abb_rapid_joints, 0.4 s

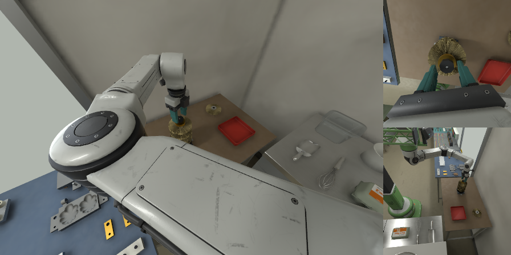R joints -39 84 94 74 -85 -85 121, 891 -10 239, 0 0 -100, 40 -92 0, 50. Torso joints 583. Base. Head -31 50. Camera 508 155 650, 55 -33 -77, -52 -86 0
MoveAbsJ [-38.9,84.3,93.5,74.2,-85.3,-85.1,120.5], vmax, fine, tool0;
g_MoveTo 49.8;
Set_torso [582.9];
Set_base [0.0,0.0,0.0];
Set_head [-31.0,50.0];

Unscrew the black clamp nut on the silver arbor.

MoveAbsJ [-38.7,83.5,95.0,73.8,-85.0,-83.4,120.5], vmax, fine, tool0;
Set_base [0.1,-0.3,0.0];
